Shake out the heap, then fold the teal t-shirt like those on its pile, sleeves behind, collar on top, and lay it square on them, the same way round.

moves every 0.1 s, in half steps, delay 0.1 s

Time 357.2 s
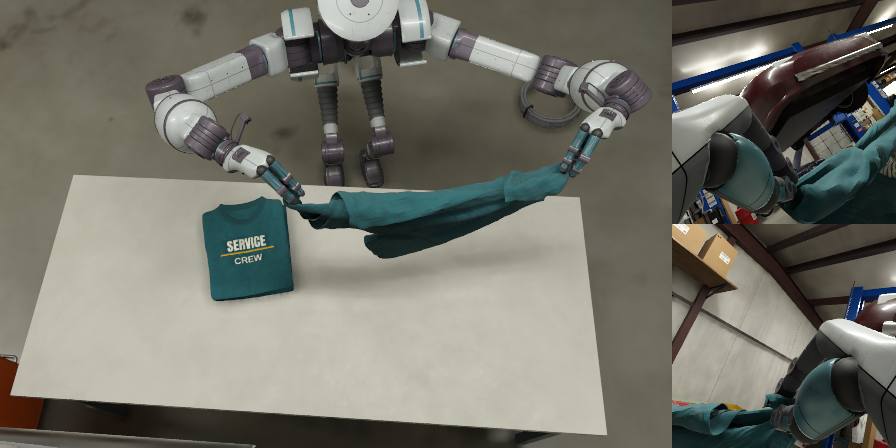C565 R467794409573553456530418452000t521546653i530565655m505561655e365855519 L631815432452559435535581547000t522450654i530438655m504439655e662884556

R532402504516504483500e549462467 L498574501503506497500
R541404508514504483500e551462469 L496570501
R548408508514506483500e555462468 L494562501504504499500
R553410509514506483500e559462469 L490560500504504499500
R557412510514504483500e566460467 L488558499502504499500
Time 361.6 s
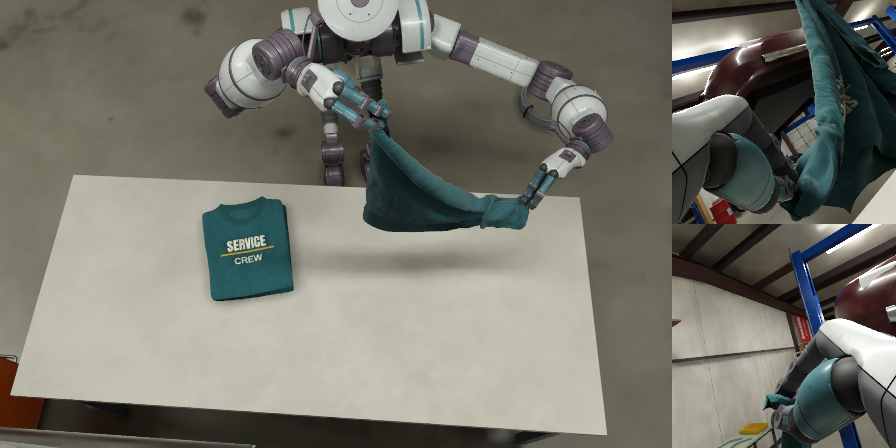C565 R513731416587536467495438422000t520546653i530565655m505561655e419823500 L618856431449564442542577548000t522449653i530432656m505431655e665904567

Lt500546500i500459497m501461498
Lt500526497i499480496
Lt500510498
hold
Lm500499500
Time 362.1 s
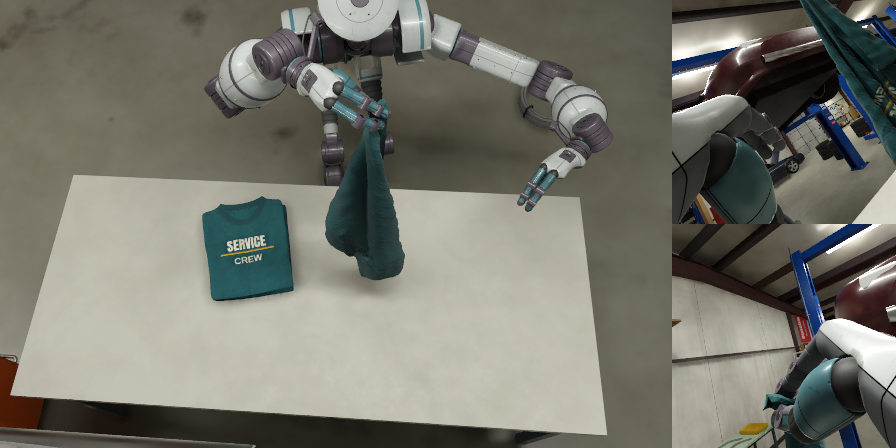C565 R513731415587536467495438422000t520546653i530565655m505561655e419823500 L618856431449564442542577548098t521501653i530382655m506383655e665904567

hold
hold
hold
L496498509502502499500
L489494520503504497500
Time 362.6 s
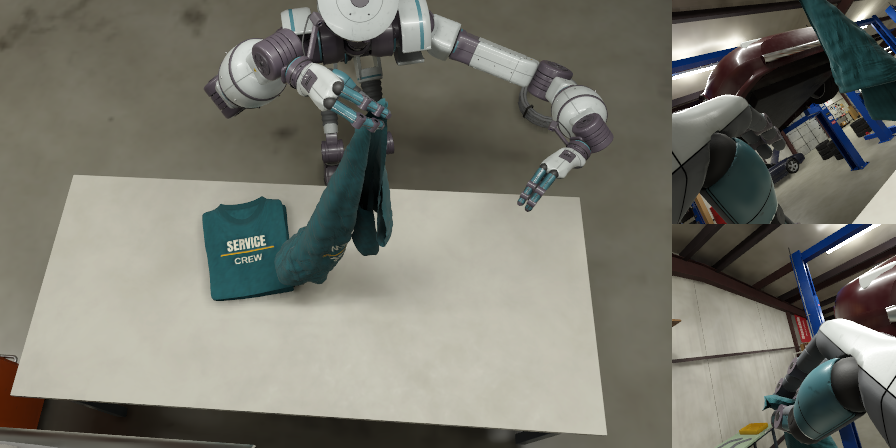C565 R513731416587536467495438422000t520546653i530565655m505561655e419823500 L618856431449564442542577548099t521502653i530382655m506382655e665904567

L482486533505506495500
L478482540505508495500
L477482544505508495500
L479484544505508495500
L483486535505506495500
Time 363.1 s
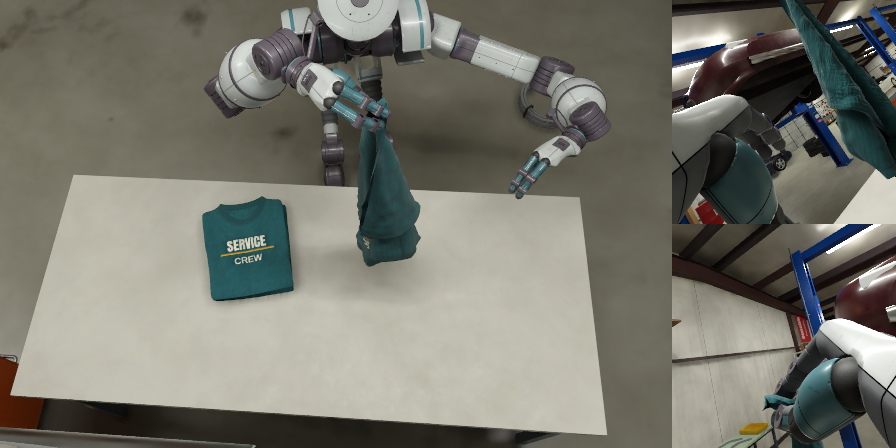C565 R513731416587536467495438422000t520546653i530565655m505561655e419823500 L614853440449568448548573549099t521502653i530382655m506382655e667901569

L488490526505506497500
L493496513
hold
hold
hold
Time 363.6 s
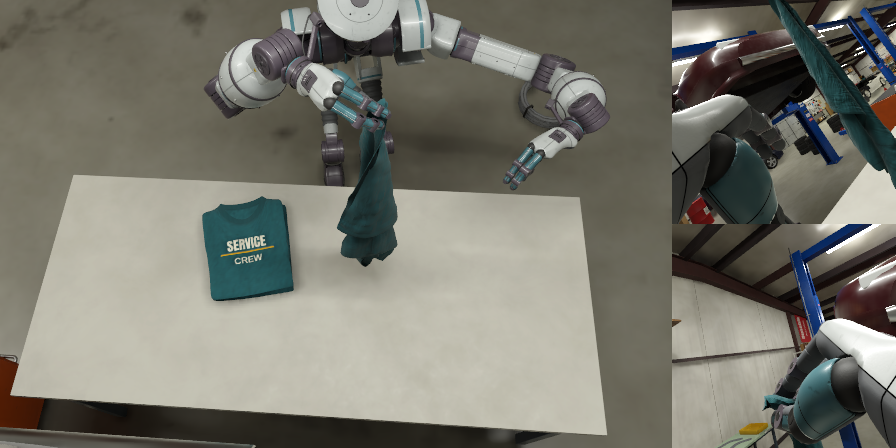C565 R513731415587536467495438422000t520546653i530565655m505561655e419823500 L611851446449571451551571549099t521502653i530382655m506382655e668900571

L500498500
hold
hold
hold
hold
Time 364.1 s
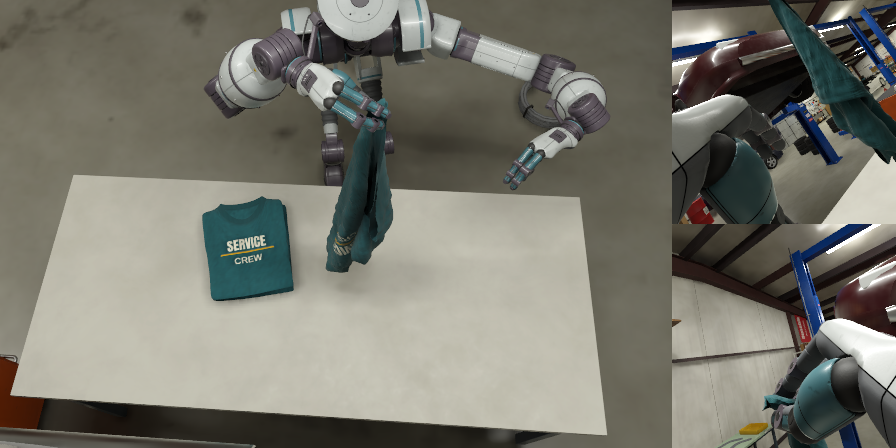C565 R513731416587536467495438422000t520546653i530565655m505561655e419823500 L611851445449571452551571549099t521502653i530382655m506382655e667900570

hold
hold
hold
hold
hold
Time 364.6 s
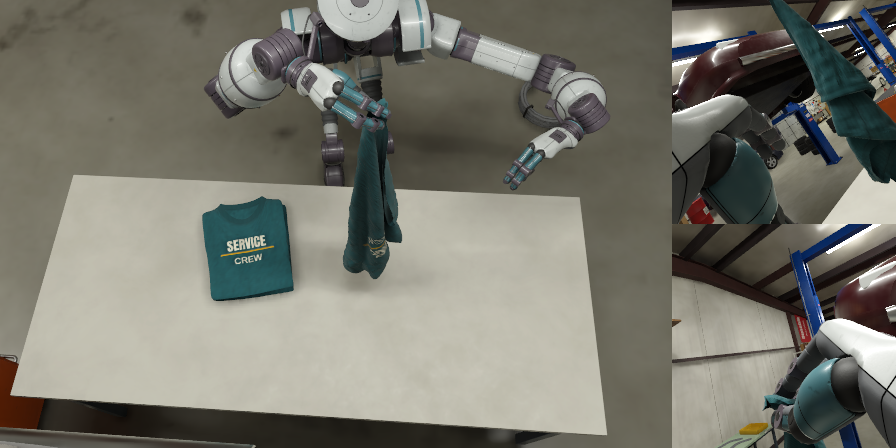C565 R513731416587536467495438422000t520546653i530565655m505561655e419823500 L611851445449571452551571549099t521502653i530382655m506382655e667900570

hold
hold
hold
hold
hold
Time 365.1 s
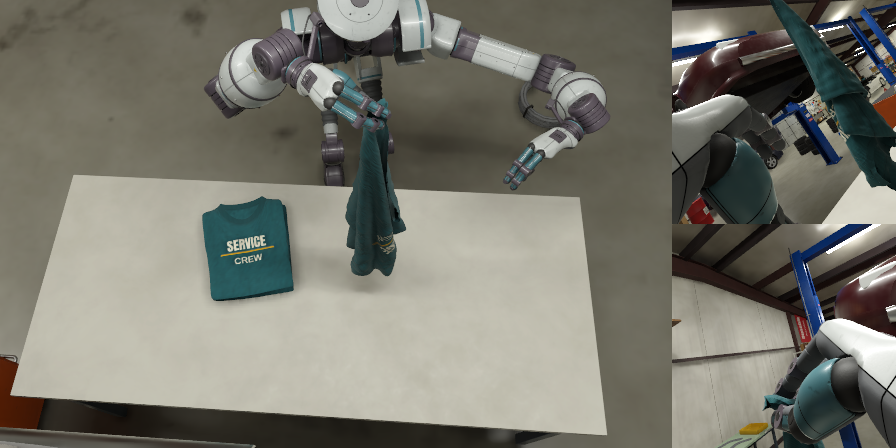C565 R513731416587536467495438422000t520546653i530565655m505561655e419823500 L611851445449571452551571549099t521502653i530382655m506382655e667900570

hold
hold
hold
hold
hold
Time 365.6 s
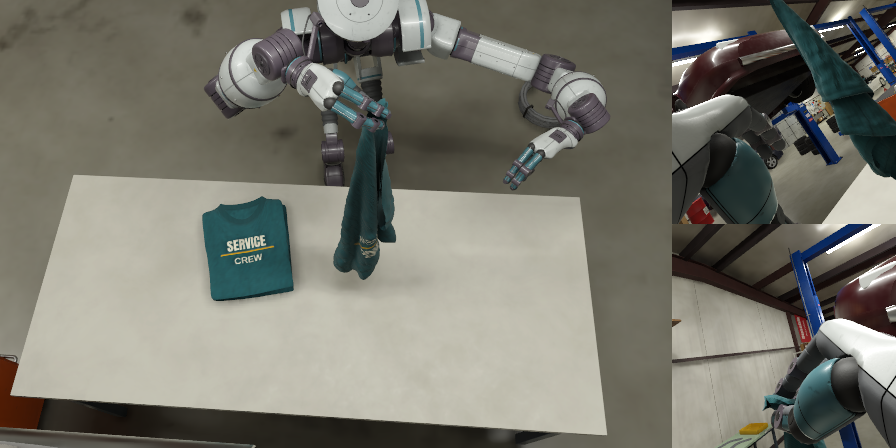C565 R513731416587536467495438422000t520546653i530565655m505561655e419823500 L611851445449571452551571549099t521502653i530382655m506382655e667900570

hold
hold
hold
hold
hold
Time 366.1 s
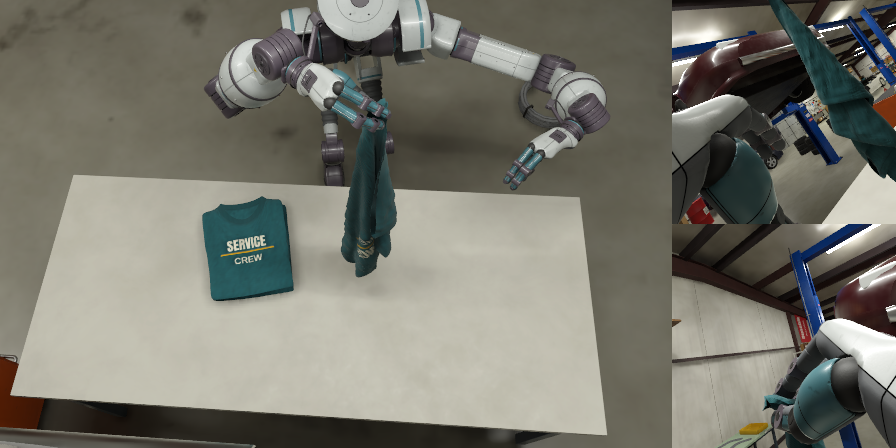C565 R513731416587536467495438422000t520546653i530565655m505561655e419823500 L611851445449571452551571549099t521502653i530382655m506382655e667900570

hold
hold
hold
hold
hold
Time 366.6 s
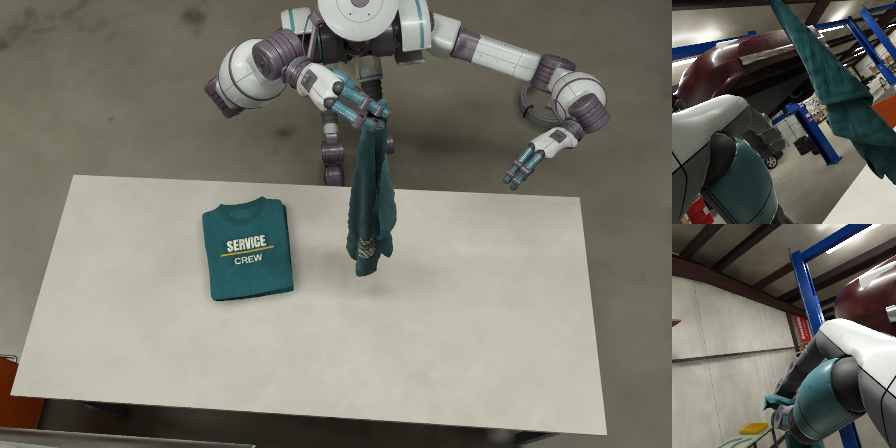C565 R513731416587536467495438422000t520546653i530565655m505561655e419823500 L611851445449571452551571549099t521502653i530382655m506382655e667900570

hold
hold
hold
hold
hold
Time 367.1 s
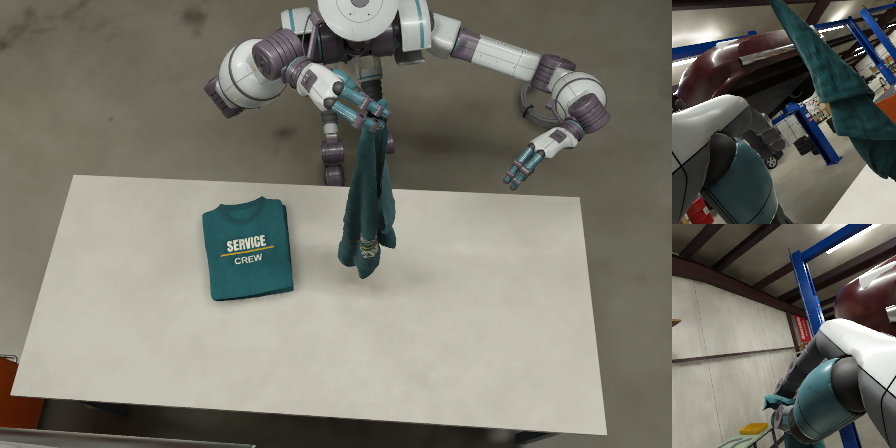C565 R513731416587536467495438422000t520546653i530565655m505561655e419823500 L611851445449571452551571549099t521502653i530382655m506382655e667900570

hold
hold
hold
hold
hold
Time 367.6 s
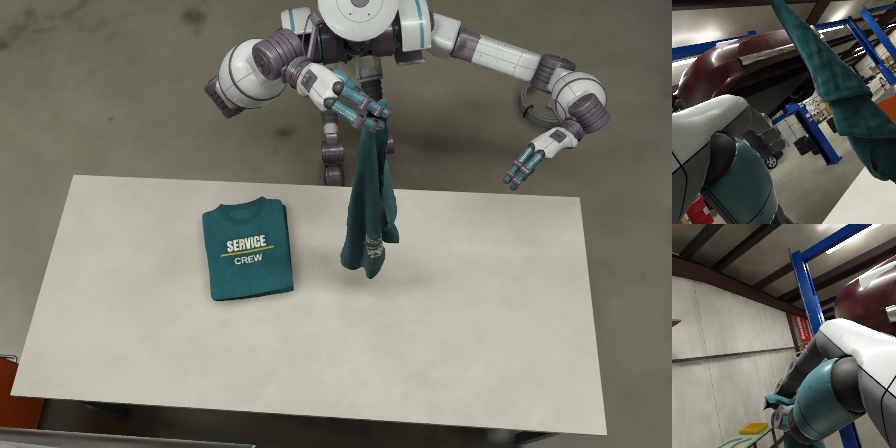C565 R513731416587536467495438422000t520546653i530565655m505561655e419823500 L611851445449571452551571549099t521502653i530382655m506382655e667900570

hold
hold
hold
hold
hold
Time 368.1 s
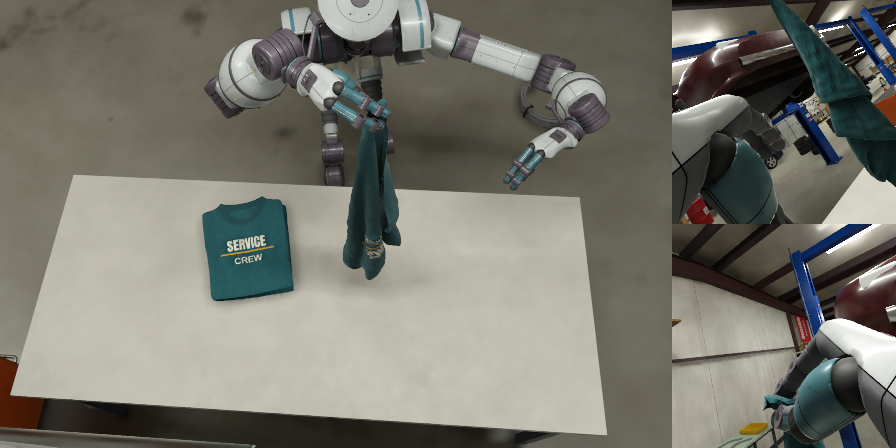C565 R513731416587536467495438422000t520546653i530565655m505561655e419823500 L611851445449571452551571549099t521502653i530382655m506382655e667900570

hold
hold
hold
hold
hold
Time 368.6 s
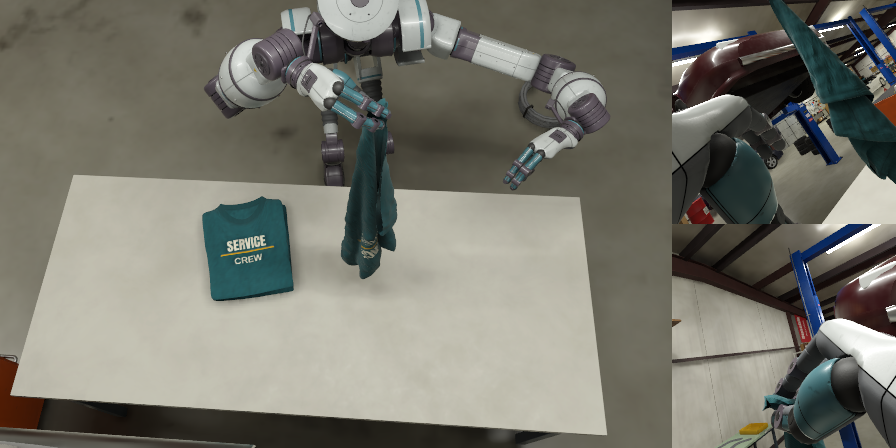C565 R513731416587536467495438422000t520546653i530565655m505561655e419823500 L611851445449571452551571549099t521502653i530382655m506382655e667900570

hold
hold
hold
hold
hold
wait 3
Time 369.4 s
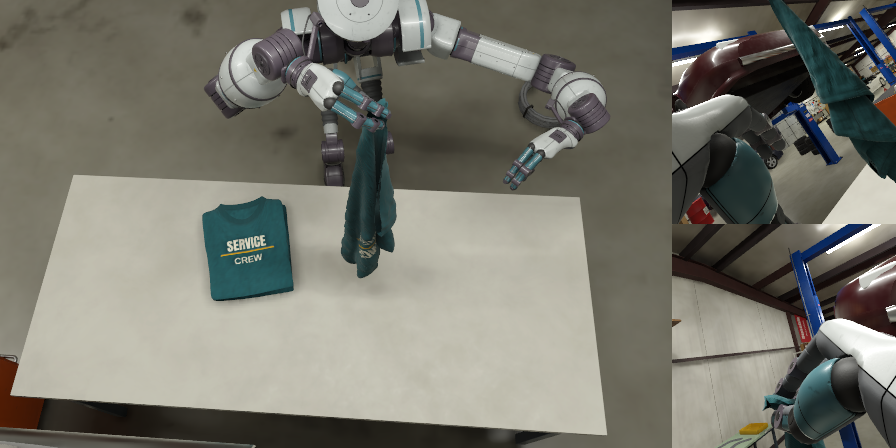C565 R513731416587536467495438422000t520546653i530565655m505561655e419823500 L611851445449571452551571549099t521502653i530382655m506382655e667900570

hold
hold
hold
hold
hold
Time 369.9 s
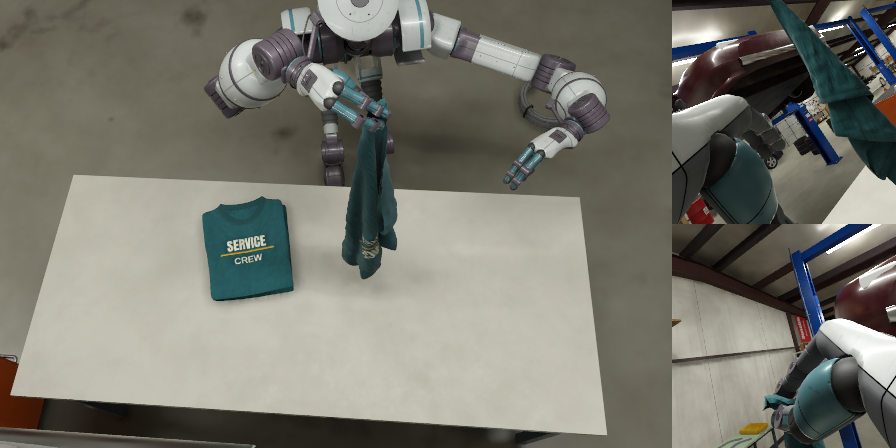C565 R513731416587536467495438422000t520546653i530565655m505561655e419823500 L611851445449571452551571549099t521502653i530382655m506382655e667900570

hold
hold
hold
hold
hold
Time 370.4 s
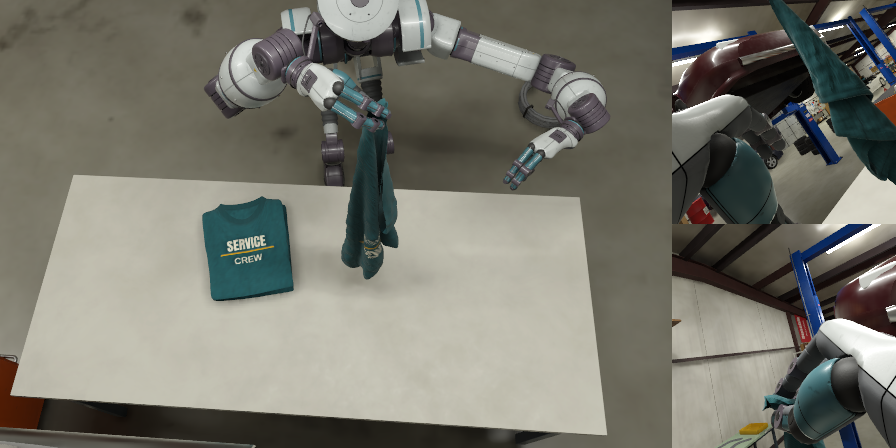C565 R513731416587536467495438422000t520546653i530565655m505561655e419823500 L611851445449571452551571549099t521502653i530382655m506382655e667900570

hold
hold
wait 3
R501500504499494498500 L498498501503500503500t500497500i500501500m500501500
R502500511499488496500 L494494501509500504500t500494500i500505500m500505500
R501502515499480496500 L489490502515502508500t500491500i500508500m500508500
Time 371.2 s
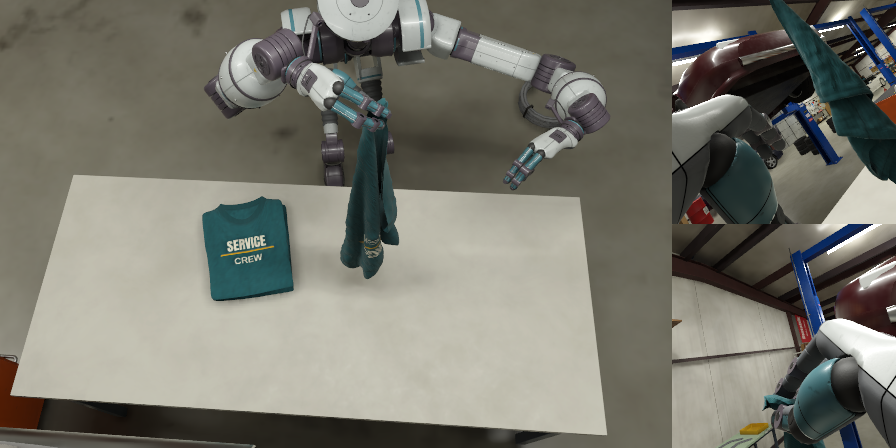C565 R513731416588535468496438422000t520546653i530565655m505561655e419823499 L611850446448571452551571549099t521501653i530382655m506382655e667900570

R502502517499476494500 L487488501517502508500t500490500i500510500m500510500
R504504517500472492500 L487490501518502511500t500494500i500511500m500511500
R505502520500472492500 L487488501518502511500t500495500i500505500m500505500e497486489
R507504520499472494500 L489488503520502511500t500496500i500504500m500504500e497484489
R507502522498472493500 L489488503520502511500t500494500i500503500e497484489
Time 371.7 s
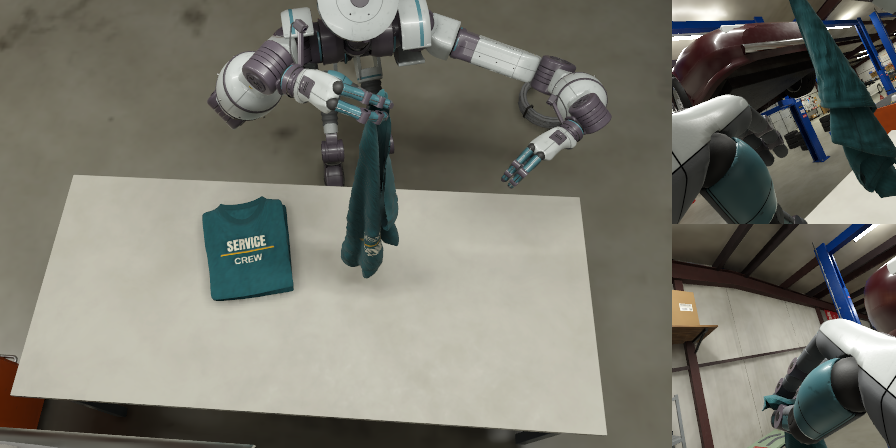C565 R514731421594530486508437423000t520546653i530565655m505561655e420829495 L607848446442573464546566559074t522490653i530396655m506396655e666897567

R507502522498472491500 L487488503518502511500t500499500i500501500
R505504520500472492500 L487490503518504509500t500498500i500502500m500501500
R508504518502472492500 L487488503518502509500t500501500i501500500
R507504520502472492500 L487490503520502511500
R507502520502472492500 L487488503520502511500i500499500
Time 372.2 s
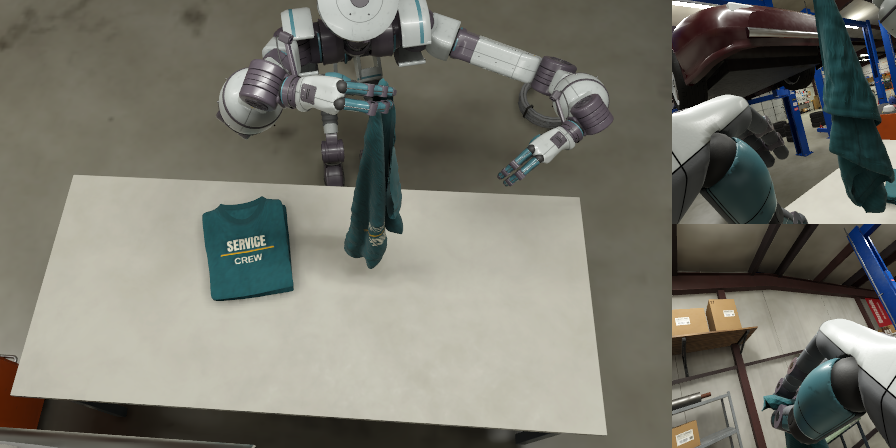C565 R516732428597524509523435427000t520546653i530565655m505561655e426835491 L604845448435573478543559568068t522486653i530398655m506397655e665894563

R509502523501472494500e529506491 L487490501520502511500
R510504519501472494500e529502493 L487488501518502511500
R507502520502472492500e531506491 L487490503518502511500
R507502520504472493500 L487490503518502511500
R509502521504472493500 L489490503518502511500
